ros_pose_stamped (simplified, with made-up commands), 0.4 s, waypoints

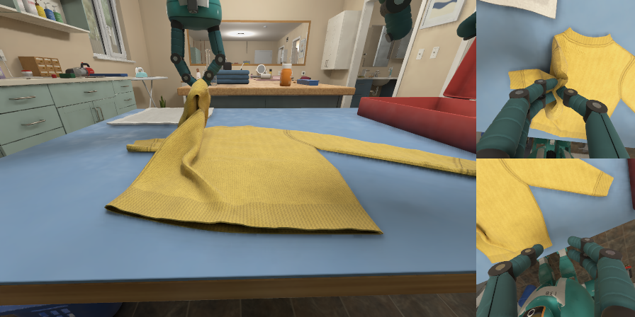R 380 -170 176, 0 -1 -100, -36 -93 1, 38, tips 0 -28 146, 12 27 147, -12 27 147. L 578 75 117, -1 1 -100, 11 -99 -1, 0, tips 0 9 145, 12 -5 147, -12 -5 147. Base. Head 0 24. Camera 186 0 131, 91 0 -41, 0 -100 0
right_pose: {position: {x: 0.3803, y: -0.1704, z: 0.1757}, orientation: {x: 0.983, y: -0.183, z: -0.002, w: 0.004}}
right_gripper: {position: 0.0376}
right_thumb: {thumb_x: 0.0000, thumb_y: -0.0278, thumb_z: 0.1458}
right_index: {index_x: 0.0115, index_y: 0.0267, index_z: 0.1467}
right_middle: {middle_x: -0.0115, middle_y: 0.0271, middle_z: 0.1466}
left_pose: {position: {x: 0.5785, y: 0.0746, z: 0.1174}, orientation: {x: -0.998, y: -0.057, z: 0.004, w: 0.006}}
left_gripper: {position: 0.0000}
left_thumb: {thumb_x: 0.0000, thumb_y: 0.0088, thumb_z: 0.1454}
left_index: {index_x: 0.0115, index_y: -0.0046, index_z: 0.1471}
left_middle: {middle_x: -0.0115, middle_y: -0.0048, middle_z: 0.1466}
base: {forward: 0.0000, left: 0.0000, turn_left: 0.000}
head: {pan: 0.000, tilt: 0.419}

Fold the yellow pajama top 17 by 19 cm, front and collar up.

right_pose: {position: {x: 0.3800, y: -0.1059, z: 0.1549}, orientation: {x: 0.993, y: -0.117, z: -0.002, w: 0.002}}
right_gripper: {position: 0.0392}
right_thumb: {thumb_x: 0.0000, thumb_y: -0.0291, thumb_z: 0.1461}
right_index: {index_x: 0.0115, index_y: 0.0269, index_z: 0.1465}
right_middle: {middle_x: -0.0115, middle_y: 0.0280, middle_z: 0.1468}
left_pose: {position: {x: 0.5784, y: 0.0745, z: 0.1175}, orientation: {x: -0.998, y: -0.061, z: 0.004, w: 0.006}}
left_thumb: {thumb_x: 0.0000, thumb_y: -0.0128, thumb_z: 0.1334}
left_index: {index_x: 0.0115, index_y: 0.0137, index_z: 0.1374}
left_middle: {middle_x: -0.0115, middle_y: 0.0114, middle_z: 0.1379}
base: {forward: 0.0000, left: -0.0003, turn_left: 0.000}
head: {pan: -0.001, tilt: 0.418}
